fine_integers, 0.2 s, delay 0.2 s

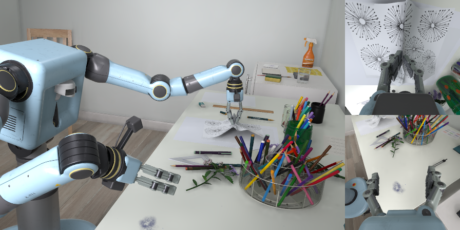R 577 -337 152, 41 77 -49, 89 -46 2, 104. L 702 413 46, 9 1 -100, 99 14 9, 2. Camera 778 -1030 549, -22 92 -33, 97 25 5
57663,-33664,15185,-19982,-12272,-11800,10400,70173,41266,4603,20200,23253,1099,222

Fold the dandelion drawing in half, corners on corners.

57642,-33663,15182,-19982,-12273,-11801,10400,70351,41326,7675,18951,21818,3915,0
